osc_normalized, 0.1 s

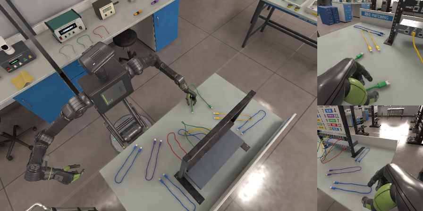R 328 -424 287, -12 63 -77, 98 18 -1, 14, tips 15 26 124, 15 67 125, 6 44 74, -10 40 66, -22 39 60. L 387 464 43, 46 -45 -76, -70 -71 0, 14, tips 15 -26 125, 15 -67 126, 6 -43 74, -10 -40 66, -22 -39 59. Base. Camera 808 -168 1322, -40 29 -87, 66 75 -6

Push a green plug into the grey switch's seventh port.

[0.000, 0.000, 0.000, 0.000, 0.000, 0.000, 0.70, 0.000, 0.000, 0.000, 0.000, 0.000, 0.000, 0.000, 0.000, 0.000, 0.000, 0.000, 0.000, 0.000, 0.000, 0.000, 0.036, -0.018, -0.019, 0.000, 0.000, 0.000, 0.71, 0.000, 0.000, 0.000, 0.000, 0.000, 0.000, 0.000, 0.000, 0.000, 0.000, 0.000, 0.000, 0.000, 0.000, 0.000, 0.000, 0.000, 0.000]
